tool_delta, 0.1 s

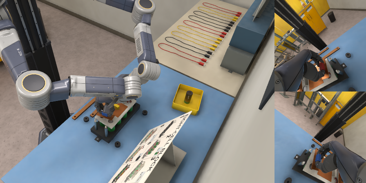R -92 762 584, 0 100 0, -83 1 56, 17, tips 15 31 124, 25 67 125, 6 59 124, -10 43 56, -22 42 51. L -15 761 700, 0 100 0, 83 0 -56, 19, tips 14 -30 124, 24 -67 126, 6 -62 124, -10 -43 56, -22 -41 51. Base. Camera 889, 4 73 68, 100 -5 0

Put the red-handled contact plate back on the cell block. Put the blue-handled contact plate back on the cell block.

R500500500500500502485t503512497i498489497m500500500r500500500l501499500 L500501500500500498485t503488496i499512497m500500499r500500500l500500500 B500500500
